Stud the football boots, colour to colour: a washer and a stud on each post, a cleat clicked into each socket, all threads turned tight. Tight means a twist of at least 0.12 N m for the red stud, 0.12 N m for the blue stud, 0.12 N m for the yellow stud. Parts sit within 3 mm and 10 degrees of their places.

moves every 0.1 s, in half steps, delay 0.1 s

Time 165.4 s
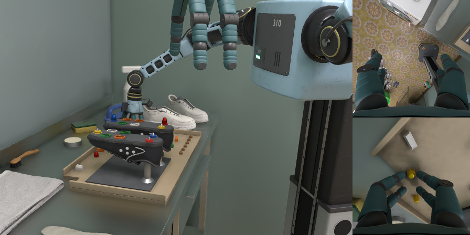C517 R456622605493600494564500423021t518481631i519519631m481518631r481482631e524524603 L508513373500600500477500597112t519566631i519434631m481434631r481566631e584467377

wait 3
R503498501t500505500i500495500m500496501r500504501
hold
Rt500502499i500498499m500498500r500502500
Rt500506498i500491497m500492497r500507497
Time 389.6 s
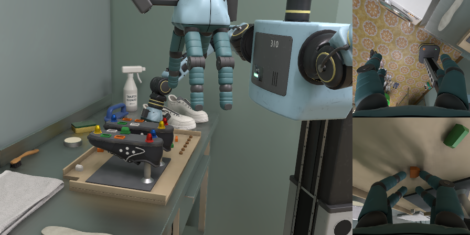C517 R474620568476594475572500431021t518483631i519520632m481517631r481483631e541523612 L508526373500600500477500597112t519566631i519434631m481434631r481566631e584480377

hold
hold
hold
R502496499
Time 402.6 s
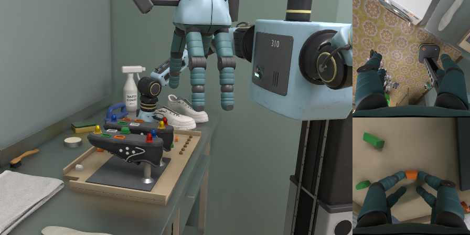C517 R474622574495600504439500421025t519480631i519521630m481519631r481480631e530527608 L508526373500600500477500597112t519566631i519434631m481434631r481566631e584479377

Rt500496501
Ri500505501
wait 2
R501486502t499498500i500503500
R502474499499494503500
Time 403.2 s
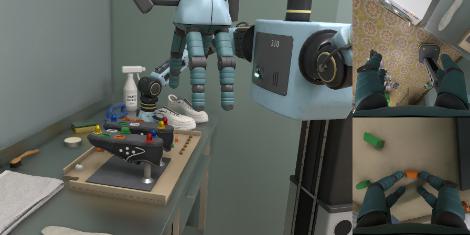C517 R474622574495600505439501421032t519476631i519525631m481520631r481479631e531527608 L508526373500600500477500597112t519566631i519434631m481434631r481566631e584479377

R499472496502472506500t499500500i500499500m500502500r500499500
R500480493504446509500t500501500i500497500
R499486488506420513500m500502500r500499500
R500488486507402517500i500498500r500499500
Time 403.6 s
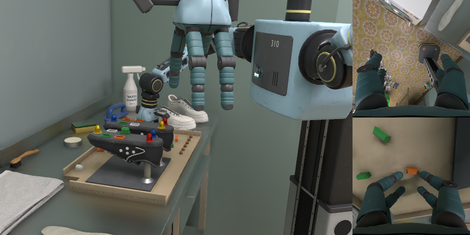C517 R473618573489599504461500408031t518477631i519524631m481522631r481478631e534526609 L508526373500600500477500597112t519566631i519434631m481434631r481566631e584479377

R502490484503392519500m500501500
R504490485500390522500i500499500
R508490487497388521500
R511490488495390521500
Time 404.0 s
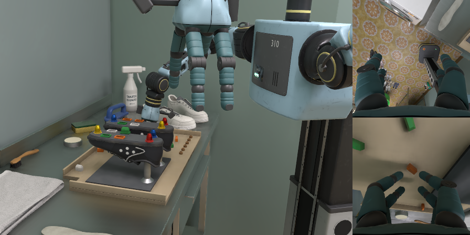C517 R473616570478597495522500403030t518477631i519523631m481522631r481478631e540525612 L508526373500600500477500597112t519566631i519434631m481434631r481566631e584479377

R511490488492398517500
R510492490493412514500
R507492493492430510500e518500502
R507494496493450507500e516502502
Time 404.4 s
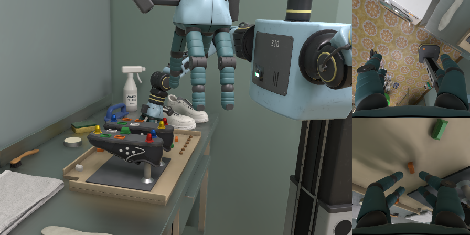C517 R474615568477595478569500427030t518477631i519523631m481523631r481478631e544524613 L508526373500600500477500597112t519566631i519434631m481434631r481566631e584479377

R506496498496470505500
hold
hold
hold
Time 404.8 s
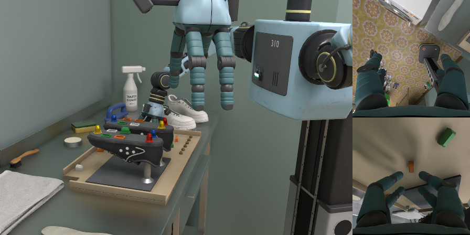C517 R475615568478594474578500437030t518477631i519523631m481523631r481478631e546524613 L508526373500600500477500597112t519566631i519434631m481434631r481566631e584479377

R502498499
hold
Rt500505500i500496500m500495500r500504500
R500500500
R500502500499498498500t500505500i500496500m500495500r500504500
R501504502t500503499i500495499m500495499r500504499
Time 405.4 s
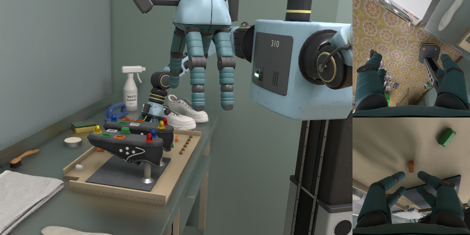C517 R475615568479594474578500437021t518482631i519519631m481518631r481481631e545524613 L508526373500600500477500597112t519566631i519434631m481434631r481566631e584479377

R503506501t500511496i500484494m500484494r500516494
R503510501t500503499i500496499m500495499r500504499
R502514499t500508498i500489497m500489496r500511497
R502518499t500495502i500507503m500508503r500493503
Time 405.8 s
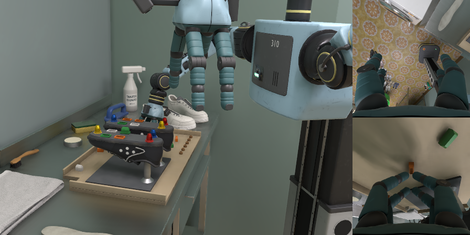C517 R475616568479594473578499438005t518488629i519510628m481509628r481490628e544525613 L508526373500600500477500597112t519566631i519434631m481434631r481566631e584479377

R503518501
R503516501
hold
hold
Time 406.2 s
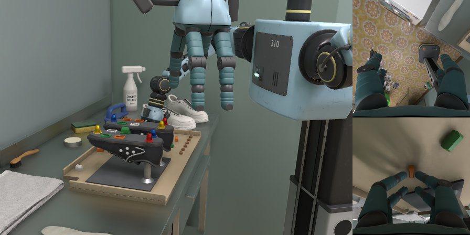C517 R475619568479594473578499438016t518484631i519516631m481516631r481484631e543525612 L508526373500600500477500597112t519566631i519434631m481434631r481566631e584479377

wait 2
R503500501t500504500i500496500m500495500r500504500
R503500501501500502500
Rt500504500i500495500m500495500r500504500
Rt500501500i500499500m500498500r500501500
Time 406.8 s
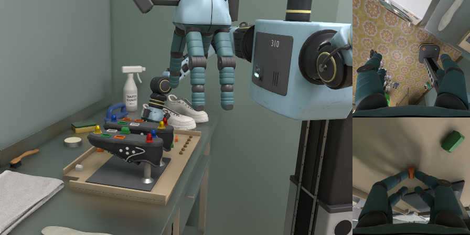C517 R475619568479594473578500438010t518487631i519514631m481513631r481486631e543525612 L508526373500600500477500597112t519566631i519434631m481434631r481566631e584479377

R502500499500502500500t500508497i500487495m500487495r500513495
Rt500517491i500474485m500474485r500526486
Rt500523487i500467478m500468478r500532479
R501498502t500519490i500471482m500475483r500525484
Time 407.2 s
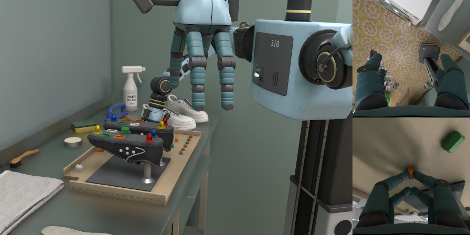C517 R475620568479594474578500437004t518490629i519510630m481505628r481494628e543525612 L508526373500600500477500597112t519566631i519434631m481434631r481566631e584479377

R501490502m500476485r500523485
R501480502i500472483m500477485
R502468499t500517491
R503464501
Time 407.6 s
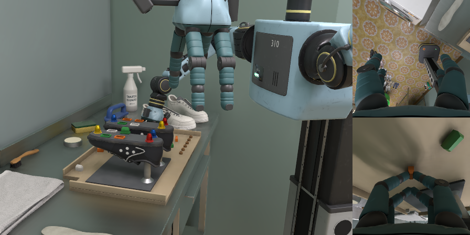C517 R475618568479594474578500437003t518491629i519510630m481505628r481494628e544525613 L508526373500600500477500597112t519566631i519434631m481434631r481566631e584479377

R503472501t500517492i500473484m500478486r500522486
R502484499
hold
Rr500522487
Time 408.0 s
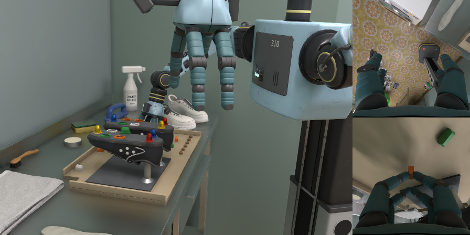C517 R475614568479594474578500437003t518490629i519510630m481505628r481494628e546524613 L508526373500600500477500597112t519566631i519434631m481434631r481566631e584479377

Rt500516492i500474485m500479487r500521487
R503498501i500475486r500520488
R503488501m500480487
R504472502
R502446499498506501500t500515493i500476486m500481488r500519489
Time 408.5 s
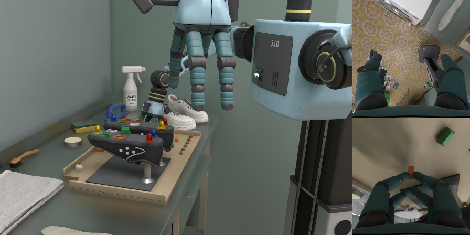C517 R475613568479594474578500437003t518490629i519510630m481505628r481494628e547524613 L508526373500600500477500597112t519566631i519434631m481434631r481566631e584479377

R497420492498516501500
R494398477498530501500
R488388457500538500500i500476487e512500499
R484388434500546500500e482504498
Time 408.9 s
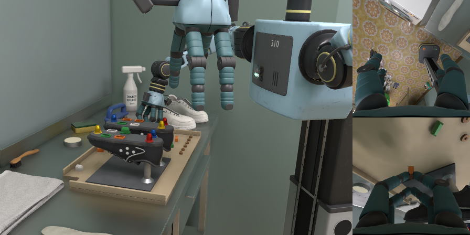C517 R474599566475594476571500429003t518490629i519510630m481505628r481494628e551523614 L508526373500600500477500597112t519566631i519434631m481434631r481566631e584479377

R479396415500550500500
R475408399500554500500
R472422388500556500500
R471434379498556501500
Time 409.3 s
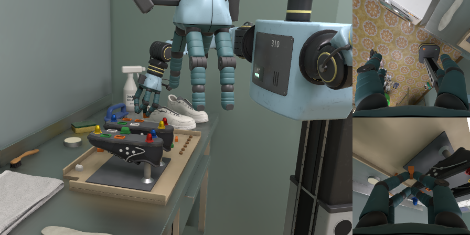C517 R470583552470594484547500412003t518490629i519510630m481505628r481494628e540523612 L508526373500600500477500597112t519566631i519434631m481434631r481566631e584479377

R470446373498558501500
R471458368498558501500e353482416
R471472365498558501500e354478391
R473486364498554501500
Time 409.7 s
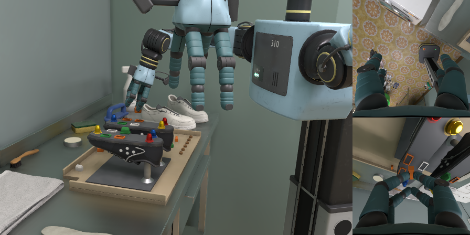C517 R464574531467594495516500401003t518490629i519510630m481505628r481494628e516520599 L508526373500600500477500597112t519566631i519434631m481434631r481566631e584480377

R473500364498552501500
R475514374498546501500t500514493m500482489r500518489
R480528388498538501500
R485536414498528501500
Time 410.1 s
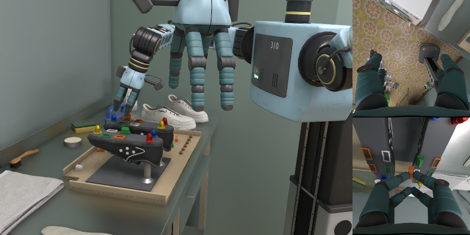C517 R459574509466594505487501401003t518490629i519510630m481505628r481494628e498519578 L508526372500600500477500597112t519566631i519434631m481434631r481566631e584480377

R490536439
R495530465
R499518484498502501500
hold
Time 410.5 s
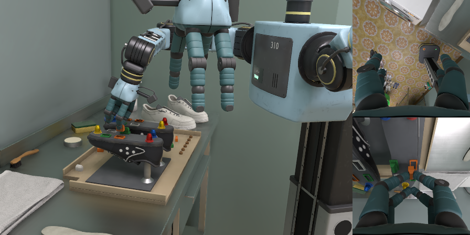C517 R457580499467594508477500403003t518490629i519510630m481505628r481494628e494521568 L508526372500600500477500597112t519566631i519434631m481434631r481566631e584480377

hold
hold
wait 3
R501498504
R502498506
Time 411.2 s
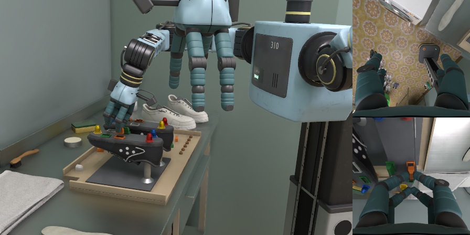C517 R457581498467594508477500403003t518490629i519510630m481505628r481494628e494522568 L508526372500600500477500597112t519566631i519434631m481434631r481566631e584480377

hold
hold
hold
hold
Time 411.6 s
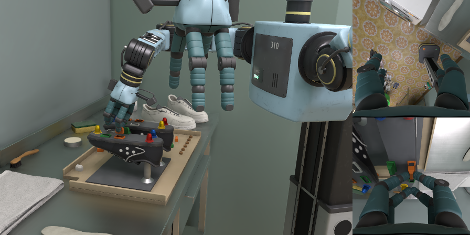C517 R457580499467594508477500403003t518490629i519510630m481505628r481494628e494522569 L508526372500600500477500597112t519566631i519434631m481434631r481566631e584480377

R503506501
R502512499
R502514499
R501512502
R502510503
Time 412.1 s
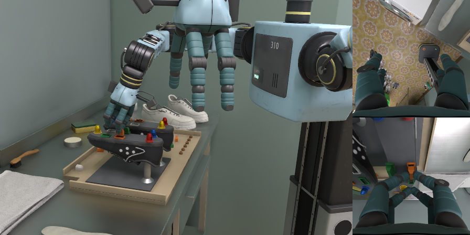C517 R457582498467594508477500403003t518490629i519510630m481505628r481494628e494523568 L508526372500600500477500597112t519566631i519434631m481434631r481566631e584480377

R502510503
hold
hold
hold
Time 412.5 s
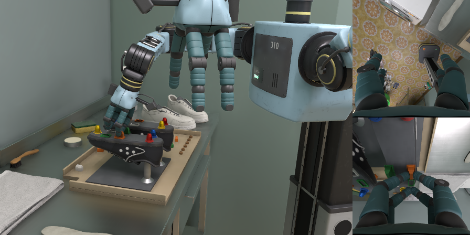C517 R457584498466594508477500403003t518490629i519510630m481505628r481494628e494523568 L508526372500600500477500597112t519566631i519434631m481434631r481566631e584480377

R501504502t501522487i499465475m500471478r500529479
R501510502t501527483i500460467m500465470r500535471
R501516502t500528482i500459466m500464469r500536470
R501522502
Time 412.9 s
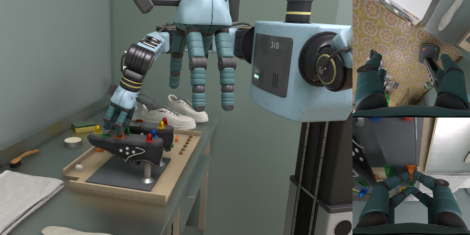C517 R457584498466594508477500403002t519491629i519509630m481504628r481495628e494523568 L508526372500600500477500597112t519566631i519434631m481434631r481566631e584480377

R501526502
R501530502
hold
hold
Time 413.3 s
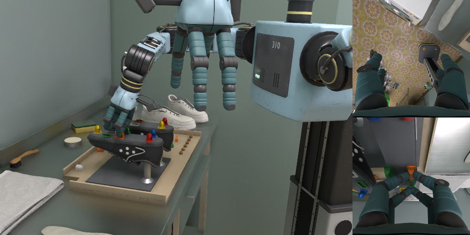C517 R457584498466594507477499403002t518491629i519509629m481504628r481495628e494524568 L509526373500600500477500597112t519566631i519434631m481434631r481566631e584480377

hold
R501520502t501524486i500465474m500469476r500530477
R501510502t501519490i500471482m500476483r500524484
R501504502t501513494i500479489m500483490r500516491
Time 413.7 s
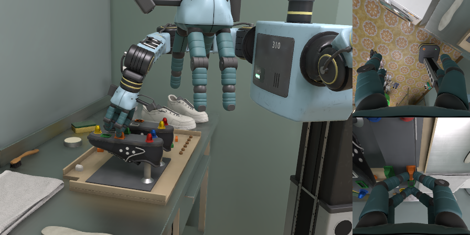C517 R457584498467594507477499403003t518491629i519509629m481504628r481495628e493524568 L508526373500600500477500597112t519566631i519434631m481434631r481566631e584480377

R501498502t501509497i500485493m500489494r500510495
R502494503t500507498i500489496m500493497r500507497
R504492502t500506499i500491497m500495498r500505498
R504492502t500505499i500493498m500496499r500503499
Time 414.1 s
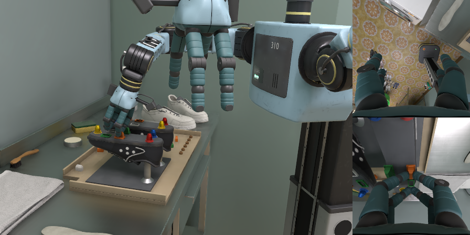C517 R457584498467594508477500403004t518489630i519510630m481505629r481494629e494524568 L508526372500600500477500597112t519566631i519434631m481434631r481566631e584480377

Rt500504499i500494498m500497499r500502499
Rm500498499r500501499
Rr500502499
Ri500494498r500502500
Rt500503499i500495498m500499500
Rt500502500i500497499r500501500
Rt500500499i500500499m500499500r500500499
Rt500498500i500502500m500502500r500498500
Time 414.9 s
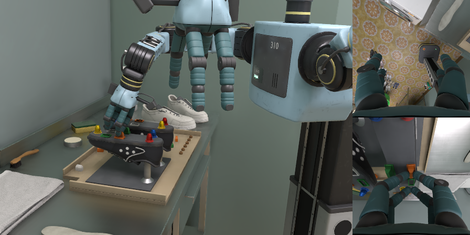C517 R457583498466594508477500403006t518489631i519511631m481507630r481492629e494523568 L508526372500600500477500597112t519566631i519434631m481434631r481566631e584480377

Rt500496500i500504500m500504500r500496500
R502490503t500496500i500504500m500504500r500496500
R502476503t500497500i500504500m500506500r500495500
R507456517500504500500t500498500m500506501r500495501
R516438538500510500500m500505501
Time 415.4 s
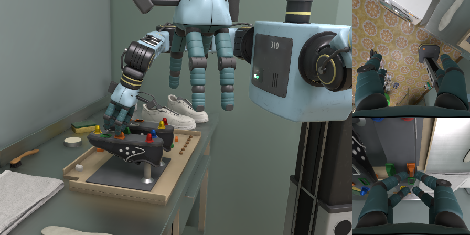C517 R457581498467594508477500403014t518485631i519515631m481512630r481487630e494522569 L508526372500600500477500597112t519566631i519434631m481434631r481566631e584480377

R529436565500520500500m500504501r500497501
R541444588500528500500e532472565
R548462606500536500500i500501500
R551482615500540500500
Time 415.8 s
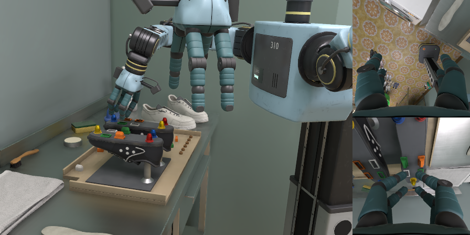C517 R462571509467594511466499406016t518484631i519516631m481516631r481484631e499518579 L508526372500600500477500597112t519566631i519434631m481434631r481566631e584480377

R553500617502542499500t500499500
R551514615502542499500
R551524611501544497500
R551532608501544497500
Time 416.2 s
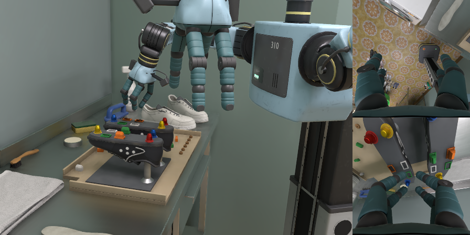C517 R470571528471594518445499416018t518483631i519517631m481516631r481484631e509519593 L508526373500600500477500597112t519566631i519434631m481434631r481566631e584480377

R549538604502546499500
R550542602502546499500
R549546600502546499500
R547550598502544499500
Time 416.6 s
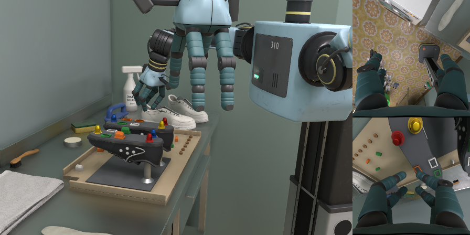C517 R478577545477594525426499433018t518483631i519517631m481516631r481484631e522523604 L508526373500600500477500597112t519566631i519434631m481434631r481566631e584480377

R546552597502544499500
R547556594500544500500
R547558591500544500500
R546562589500544500500
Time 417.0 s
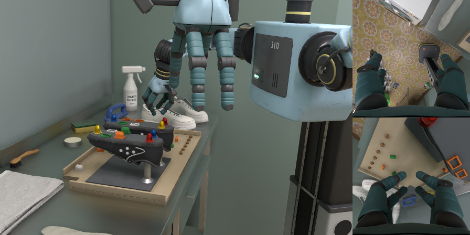C517 R486586562484594530411499454018t518483631i519517631m481516631r481484631e536524610 L508526373500600500477500597112t519566631i519434631m481434631r481566631e584480377

R545564591502544499500
R546568592502542499500
R545570591502542499500e564500512
R546572589500540500500e559500508 Le497504502
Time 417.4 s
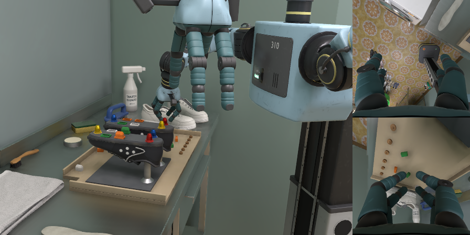C517 R493598577493594533402500478018t518483631i519517631m481516631r481484631e548524613 L508526373500600500477500597112t519566631i519434631m481434631r481566631e584480377

R543572585500536500500e549500505 Le498502501
R540566577500530500500
R534558564500522500500
R527546550
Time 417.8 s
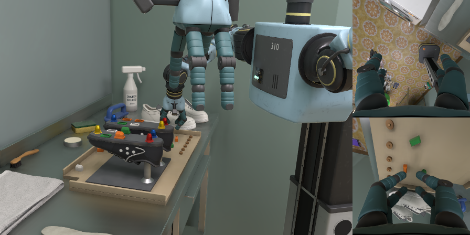C517 R500609591499594534400500498018t518483631i519517631m481516631r481484631e555524614 L508526373500600500477500597112t519566631i519434631m481434631r481566631e584481377

R518530534
R510516518
hold
hold
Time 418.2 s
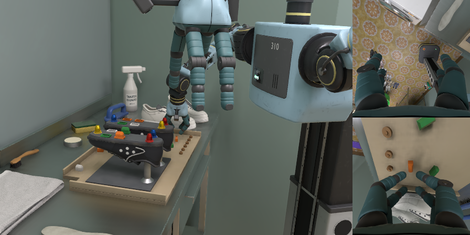C517 R503615596501594534400500502018t518483631i519517631m481516631r481484631e556523614 L508526373500600500477500597112t519566631i519434631m481434631r481566631e584481377

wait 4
R502498499
hold
hold
R502506496e484492498 Le501492497
R504514495
R505520497
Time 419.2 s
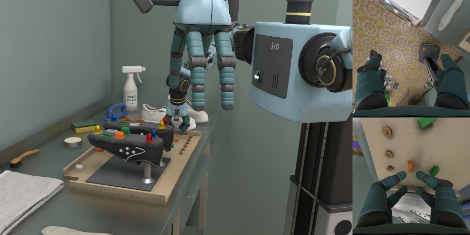C517 R503615596501594534400500502018t518483631i519517631m481516631r481484631e555522614 L508526373500600500476500597112t519566631i519434631m481434631r481566631e584480377

R505522497
R504518499
R502514499
hold
